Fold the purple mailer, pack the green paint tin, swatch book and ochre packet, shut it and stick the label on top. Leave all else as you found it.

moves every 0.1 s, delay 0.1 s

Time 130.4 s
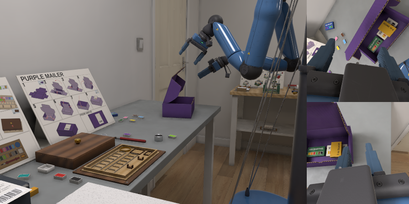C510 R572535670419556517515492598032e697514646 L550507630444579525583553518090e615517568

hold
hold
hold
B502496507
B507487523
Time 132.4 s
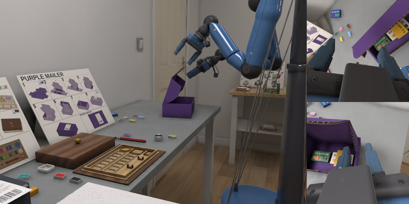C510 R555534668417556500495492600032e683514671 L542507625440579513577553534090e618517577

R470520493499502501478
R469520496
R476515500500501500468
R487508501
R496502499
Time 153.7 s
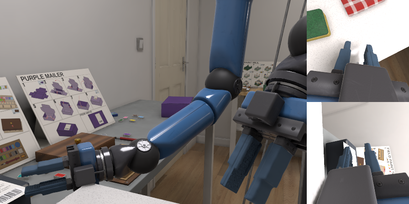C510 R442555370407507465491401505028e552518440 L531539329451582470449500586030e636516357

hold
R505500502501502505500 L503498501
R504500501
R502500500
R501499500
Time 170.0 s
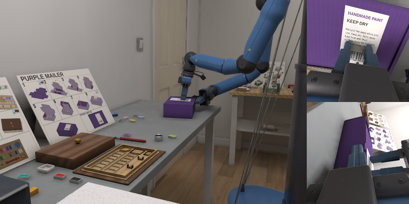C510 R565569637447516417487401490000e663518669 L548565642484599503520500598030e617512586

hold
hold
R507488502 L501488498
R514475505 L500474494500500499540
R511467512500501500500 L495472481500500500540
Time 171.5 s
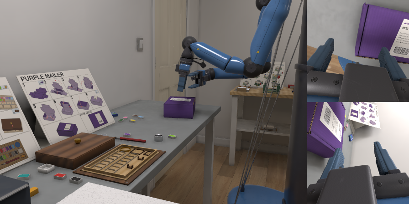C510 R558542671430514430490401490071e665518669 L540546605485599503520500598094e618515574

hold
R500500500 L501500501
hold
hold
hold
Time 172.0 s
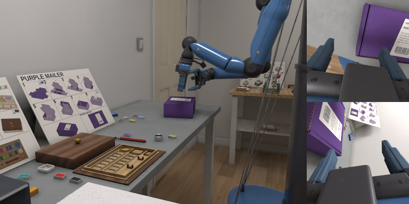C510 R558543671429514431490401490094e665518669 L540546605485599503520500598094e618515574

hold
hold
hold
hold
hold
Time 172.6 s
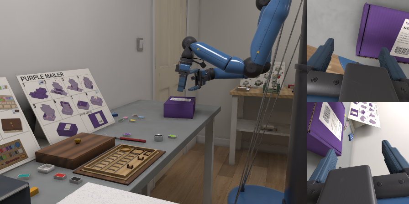C510 R558543671429514431490401490094e665518669 L540546605485599503520500598094e618515574

done
